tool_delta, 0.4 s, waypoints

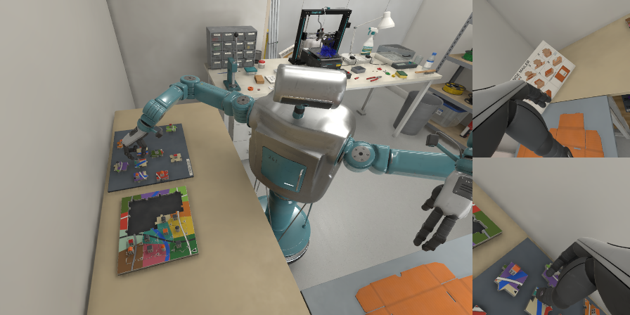R -383 684 729, -1 100 -1, -94 -1 -34, 13, tips 15 27 124, 15 66 126, 7 43 74. L 455 451 292, 0 100 0, 59 0 81, 96, tips 15 12 123, 21 -106 124, 4 -106 125. Base. Camera 1578, 3 68 74, 100 -5 0

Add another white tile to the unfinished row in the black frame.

R450510510501500500499t500500500i500500500m500500500 L500500500500500500500 B500500500
